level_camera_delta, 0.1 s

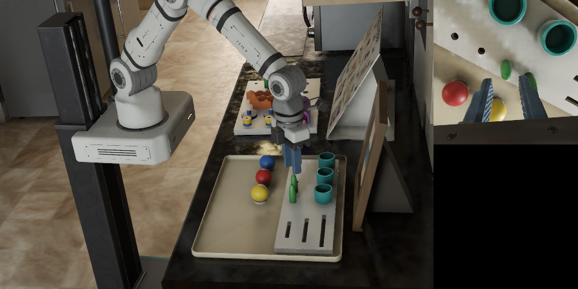R 93 844 1399, 0 100 0, 41 0 -91, 30. Base. Camera 939, -5 48 88, 99 11 0

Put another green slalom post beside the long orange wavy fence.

R501505501
